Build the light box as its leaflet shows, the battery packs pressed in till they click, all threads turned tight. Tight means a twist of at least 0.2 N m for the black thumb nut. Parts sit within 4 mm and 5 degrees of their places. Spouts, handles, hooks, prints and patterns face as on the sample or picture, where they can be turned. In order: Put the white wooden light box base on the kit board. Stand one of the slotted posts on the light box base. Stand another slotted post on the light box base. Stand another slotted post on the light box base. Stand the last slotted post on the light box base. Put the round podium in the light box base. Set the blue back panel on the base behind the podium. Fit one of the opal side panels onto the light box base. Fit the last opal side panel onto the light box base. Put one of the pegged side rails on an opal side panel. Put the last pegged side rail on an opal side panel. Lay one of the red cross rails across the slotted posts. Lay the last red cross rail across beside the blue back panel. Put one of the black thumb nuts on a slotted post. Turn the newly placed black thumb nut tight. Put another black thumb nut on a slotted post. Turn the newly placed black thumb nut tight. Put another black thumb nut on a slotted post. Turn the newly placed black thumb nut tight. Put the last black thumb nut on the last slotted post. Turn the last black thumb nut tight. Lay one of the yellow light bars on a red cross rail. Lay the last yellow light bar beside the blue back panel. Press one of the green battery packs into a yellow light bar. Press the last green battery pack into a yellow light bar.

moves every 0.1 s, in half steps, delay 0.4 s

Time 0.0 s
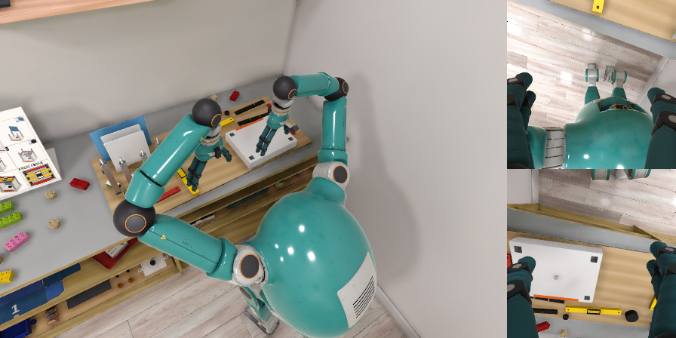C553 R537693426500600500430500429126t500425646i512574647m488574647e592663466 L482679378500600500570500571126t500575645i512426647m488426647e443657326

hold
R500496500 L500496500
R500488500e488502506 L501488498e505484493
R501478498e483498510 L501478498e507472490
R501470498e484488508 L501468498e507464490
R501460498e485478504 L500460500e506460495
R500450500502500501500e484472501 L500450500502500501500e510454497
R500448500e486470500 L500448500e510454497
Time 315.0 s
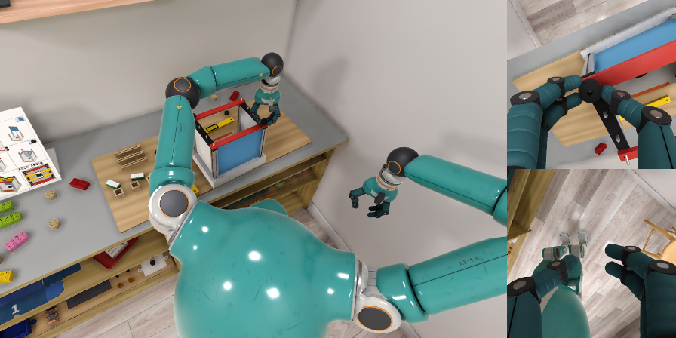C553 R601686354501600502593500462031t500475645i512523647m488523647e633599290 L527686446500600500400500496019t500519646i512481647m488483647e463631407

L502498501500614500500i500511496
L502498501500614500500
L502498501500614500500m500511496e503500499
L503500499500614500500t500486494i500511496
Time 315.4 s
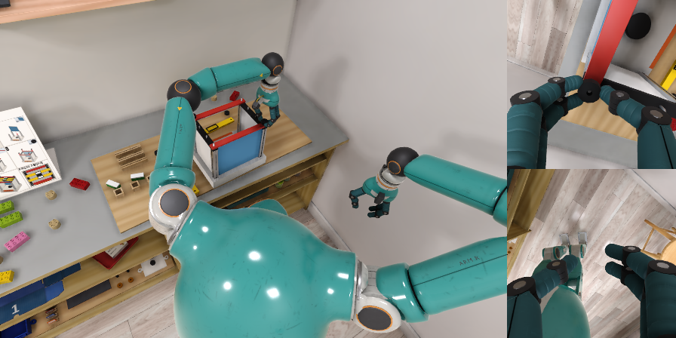C553 R601686354501600502593500462031t500475645i512523647m488523647e633599291 L527686447500600499429500570016t500517645i512482646m488484646e464634408

L503498499500614500500i500512496
L501498498500612500500
L501498498500612500500t500485494m500512496
L501498498500614500500i500512496
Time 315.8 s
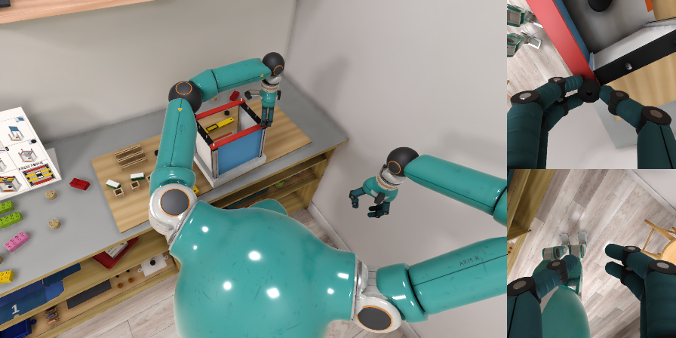C553 R601686354501600503592500462031t500475645i512523647m488523647e633599290 L527686447500600499504501600016t500516645i512483646m488484646e464635408

L501498498500614500500m500512495
L501498498498614499500t500484493i500513495
L501498498498614499500m500513495
L499498497500614500500
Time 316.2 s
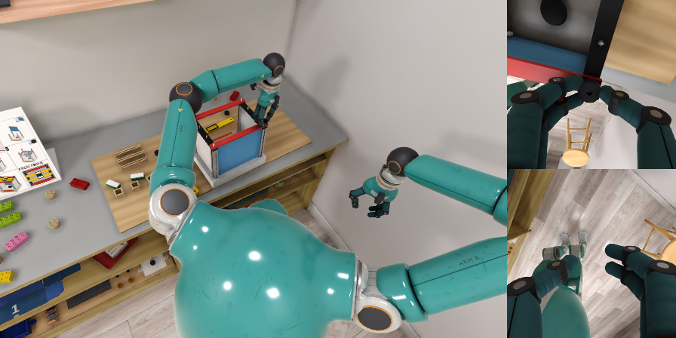C553 R601686354501600502593500462031t500475645i512523647m488523647e633599291 L527686447499600500577501564016t500516645i512483646m488484646e465636408

L499498497501614498500
L498498499500614500500
L498498499500612500500
L499498497500612500500
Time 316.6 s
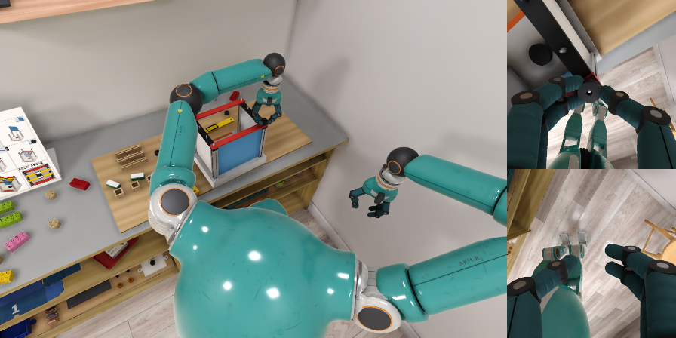C553 R601686354501600502593500462031t500475645i512523647m488523647e633599290 L528686446499600499599501486015t500516645i512483646m488484646e465638408

L498498499498614499500
L498498499498614499500
L500498500500614500500
L500498500500614500500
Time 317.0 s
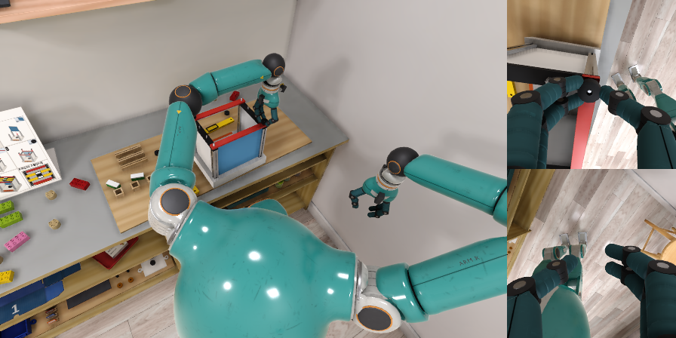C553 R601686354501600503593500462031t500475645i512523647m488523647e633599290 L527686446499600500564501424015t500516645i512483646m488485646e464639408

L499498502500614500500
L497498501500606500500
L498498499500568500500
hold
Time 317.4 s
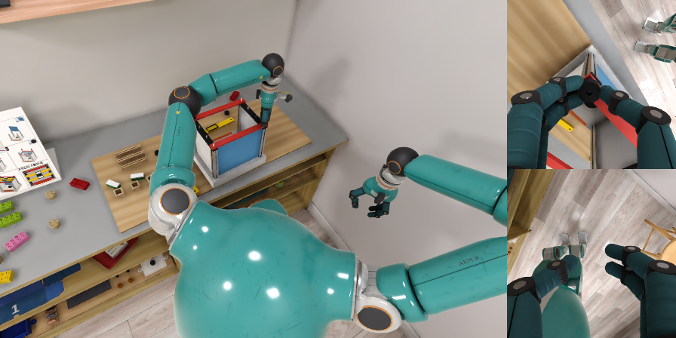C553 R601686354501600502593500462031t500475645i512523647m488523647e633599291 L527686446500600500477500403015t500516645i512483646m488485646e463640409

L500498500
hold
Lt500487495i500510497m500510497
L500498500500496500500t500496499i500504499m500503499
